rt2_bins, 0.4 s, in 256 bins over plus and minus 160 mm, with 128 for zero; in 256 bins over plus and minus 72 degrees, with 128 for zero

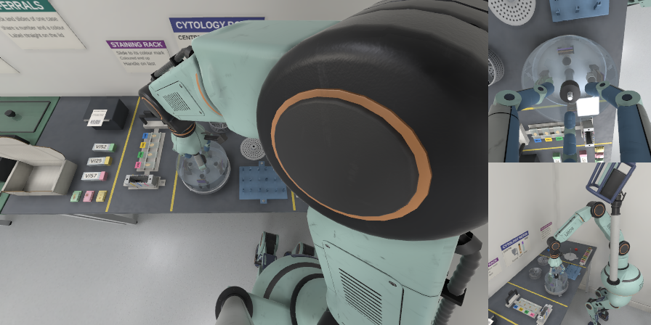R 237 436 147, -1 -2 -100, -94 34 0, 51, tips 0 -34 147, 29 17 146, -29 17 146. Base. Head 17 66. Camera 31 227 671, 39 12 -91, 28 -96 0

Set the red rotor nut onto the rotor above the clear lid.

0 148 80 149 131 126 126 164 128 128 128 128 128 128 128 128 128 128 128 128 128 128
